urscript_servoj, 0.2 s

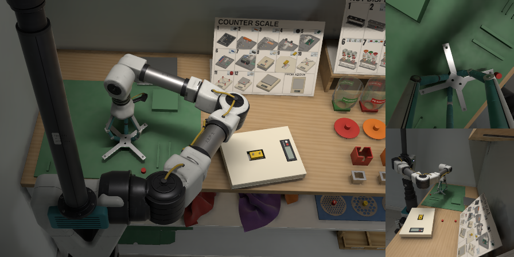R joints 86 35 -80 107 -98 96 72, 473 -57 824, 0 0 -100, -100 2 0, 30, tips 0 -9 198, 24 13 199, -24 14 199. Torso joints 256. Base. Camera -463 -222 2161, 59 -5 -81, -2 -100 5
servoj([1.5018, 0.6193, -1.4007, 1.8690, -1.7074, 1.6718, 1.2534])
rq_move(211)
set_thumb([0.000, -0.009, 0.198])
set_index([0.024, 0.013, 0.199])
set_middle([-0.024, 0.014, 0.199])
set_torso([0.256])
set_base([0.000, 0.000, 0.0000])

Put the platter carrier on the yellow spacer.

servoj([1.5151, 0.6143, -1.3912, 1.8656, -1.6921, 1.6861, 1.2550])
rq_move(233)
set_thumb([0.000, 0.007, 0.192])
set_index([0.000, 0.000, 0.190])
set_middle([0.000, 0.000, 0.191])
